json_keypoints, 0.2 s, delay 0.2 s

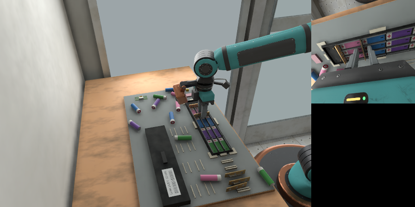R 458 -343 38, 0 0 -100, 34 94 0, 27. Camera 993 235 648, -39 -71 -58, -86 51 -6
{"arm": {"points": [457.9, -343.6, 157.9, 450.1, -365.1, 37.9, 466.2, -321.3, 38.0]}}

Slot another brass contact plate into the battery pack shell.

{"arm": {"points": [460.1, -338.9, 174.8, 452.0, -360.4, 54.7, 468.1, -316.6, 54.9]}}
